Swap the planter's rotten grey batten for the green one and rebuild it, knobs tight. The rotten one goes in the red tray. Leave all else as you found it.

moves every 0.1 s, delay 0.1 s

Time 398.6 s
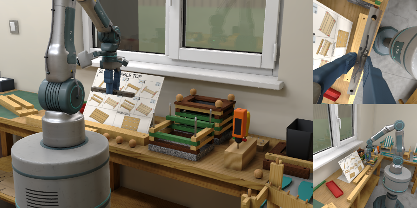C515 R437607690500600500446500416023e412487617

B529574500
B528573500
B528573500
B528572500
B528571501
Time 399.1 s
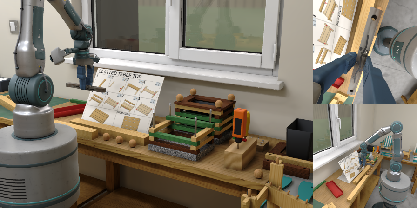C515 R407607710500600500446500416023e379487639

B527569501
B526566500
B525563500
B523560500
B522557500
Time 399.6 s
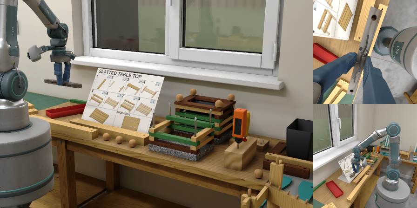C515 R375607732500600500446500416023e349487659

B520553500
B519548500
B517543500
B515538500
B513534500
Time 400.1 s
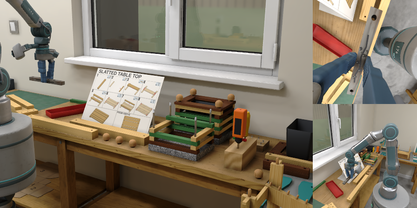C515 R356607745500600500446500416023e328487674

B511528500
B509523500
B506517500
B504511500
B502505500
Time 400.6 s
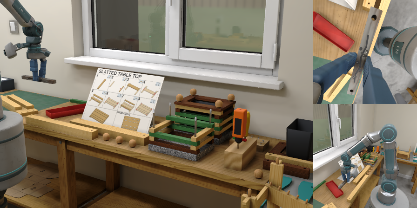C515 R346607751500600500446500416023e319487680

hold
hold
hold
hold
R503500504500506500500
